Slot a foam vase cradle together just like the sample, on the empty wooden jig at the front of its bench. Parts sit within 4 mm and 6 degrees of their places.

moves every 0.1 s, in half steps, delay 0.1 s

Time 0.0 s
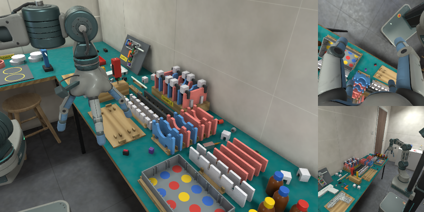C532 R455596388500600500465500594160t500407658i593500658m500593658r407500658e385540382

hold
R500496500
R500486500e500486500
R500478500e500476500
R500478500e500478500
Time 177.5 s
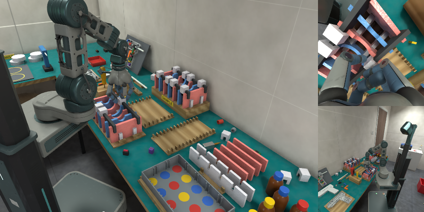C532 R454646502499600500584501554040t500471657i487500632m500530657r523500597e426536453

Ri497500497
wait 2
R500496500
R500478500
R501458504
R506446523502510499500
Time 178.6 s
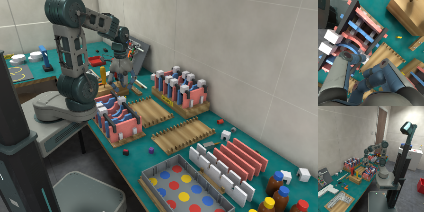C532 R457633511500600502590499544042t500469657i486500631m500530657r523500597e426536454

R532516601506528498500
R532520598507528496500
R532520598507526496500e533522581
R532520598506526498500e532526580
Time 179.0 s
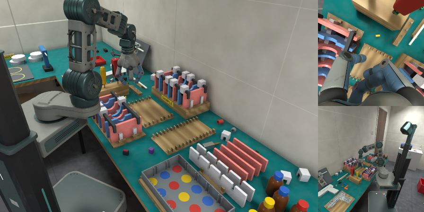C532 R464636533502600505597497524042t500469657i486500631m500530657r523500597e433538472

R532522598506528498500
R532522601507528496500
R532522601507526496500
R532520598509526498500
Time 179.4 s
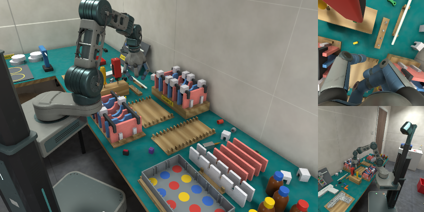C532 R471641554504600508600495504042t500469657i486500631m500530657r523500597e440544490

R532520598509528498500
R533520600507528499500
R532522601507526499500
R533522600509526498500e518552576
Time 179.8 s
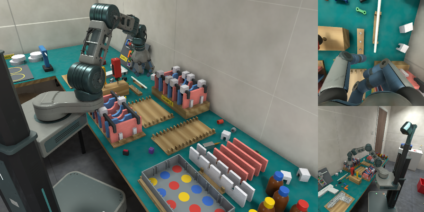C532 R477645575507599511599495484042t500469657i486500631m500530657r523500597e445551508

R532520598509526498500
R532520598510528500500
R532522601510528500500
R533522600510526500500
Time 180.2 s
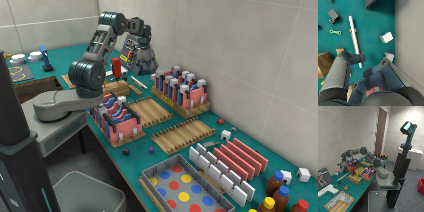C532 R484649596509599515594497465042t500469657i486500631m500530657r523500597e448563525

R531524594508526501500
R524532573507520499500
R517536548506514498500
R511524522
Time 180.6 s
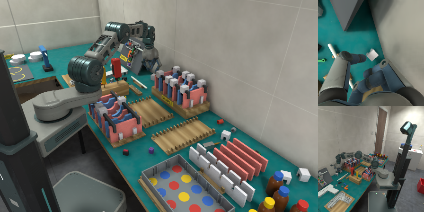C532 R490655616511598518586500449042t500469657i486500631m500530657r523500597e450577541

R506512508
R501504502
hold
hold
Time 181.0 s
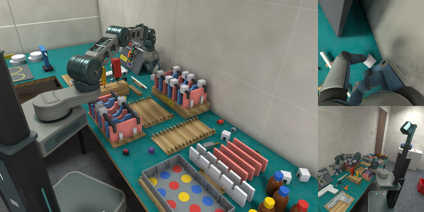C532 R491658619512597519584500446042t500469657i486500631m500530657r523500597e449581544

hold
R500516500i498500498
R500532500500502500500
R502536499
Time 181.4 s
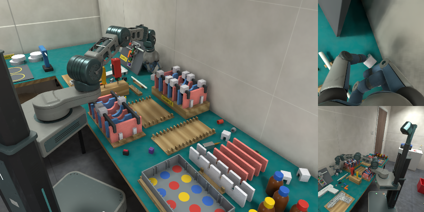C532 R491661618512597519584500446042t500469657i486500631m500530657r523500597e450581544

R500530500
R500520500
R500510500
hold
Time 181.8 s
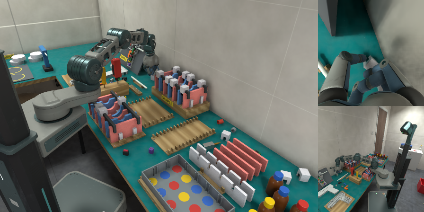C532 R492666619512597519584500445042t500469657i486500631m500530657r523500597e450584545

hold
R500500500
hold
Rt500501500m500499500
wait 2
Rt500501500m500499500
hold
Rt500501500m500499500
Rt500501500
Rt500501500m500499500
Rt500501500
Rt500501500m500499500
Rt500501500m500499500
Rt500501500
Rt500501500m500499500
Rt500501500m500499500
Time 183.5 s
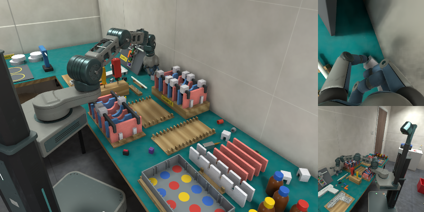C532 R492666619512597519584500445035t500473657i486500631m500527657r523500597e450584545

Rt500501500
Rt500501500m500499500
Rt500501500m500499500
Rt500501500
Rt500501500m500499500
Rt500501500m500499500
Rt500501500
Rt500501500m500499500
Rt500501500m500499500
Rt500501500
Rt500501500m500499500
Rt500501500m500499500
Rt500501500
Rt500501500m500499500
R500496500t500501500
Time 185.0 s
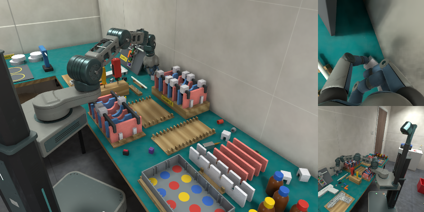C532 R492666619512597519584500445028t500477657i486500631m500524657r523500597e450584545

R500474500t500501500e501496494
R498450494
R491440464500504500500t500501500
R481446427498508501500m500499500
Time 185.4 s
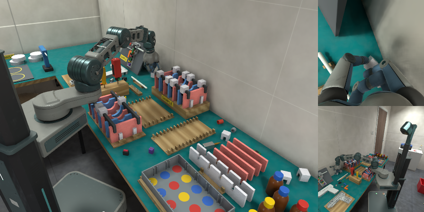C532 R491659617513597519583500445028t500478657i486500631m500524657r523500597e450582544

R478454404498510501500t500501500
R476460398498510501500
R473464398498510501500t500501500
R471466396498510501500m500499500
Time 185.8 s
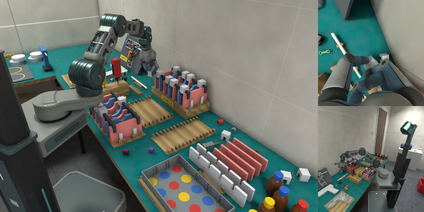C532 R486650598514597518579500439027t500478657i486500631m500524658r523500597e448564527

R470466398498510501500
R467466400498512501500t500501500e477452410
R462464401498512501500
R458464402498510501500m500499500
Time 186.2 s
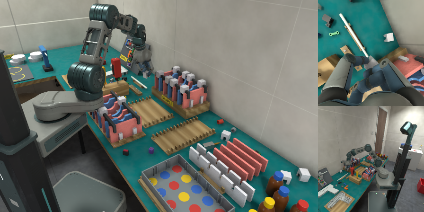C532 R480642576516597517574500433027t500478657i486500631m500524658r523500597e443551508

R452464407498510501500t500501500
R450464409497510503500
R446464410497510503500
R441466413498512501500i498500499
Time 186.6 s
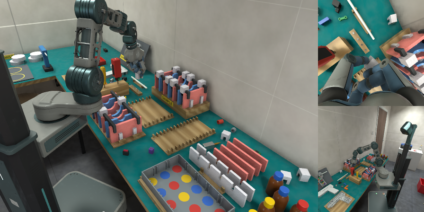C532 R470635556516597516569500428027t500479658i486500631m500524658r523500597e436541488

R438466416498512501500
R437466417498510501500
R432472418498510501500
R430482418498510501500
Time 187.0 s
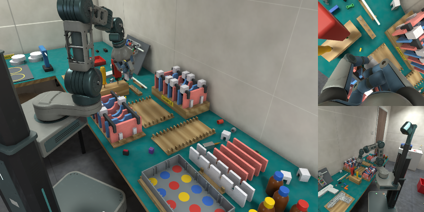C532 R457627538518597515563500423027t500479658i487500632m500524658r523500597e428536467

R432504421498512501500
R439528426498512501500e496502439
R458550449497508503500e494498477
R478558474498506501500e489496512
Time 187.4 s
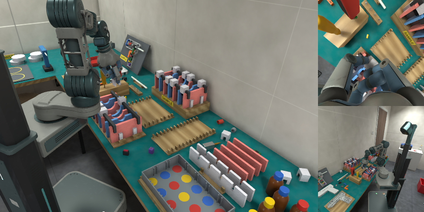C532 R443630522519597514557500418026t500479658i487500632m500524658r523500597e426536449

R492544494498504501500e492498519
R496520498
hold
hold
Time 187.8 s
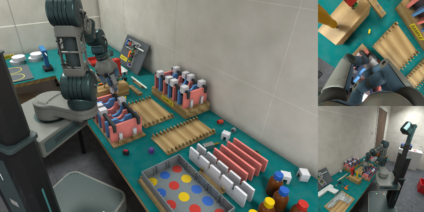C532 R442637520519597512555500416026t500479658i487500632m500524658r523500597e424536451

R501500502
hold
hold
hold
R497510503
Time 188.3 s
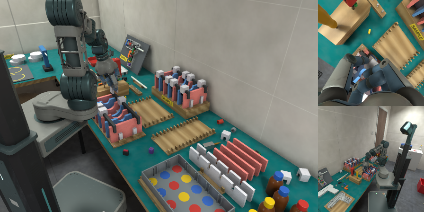C532 R442637520519597512555500416026t500479658i487500632m500524658r523500597e424536452

R497520505499500498500
R497524505
R498522501
R500520500
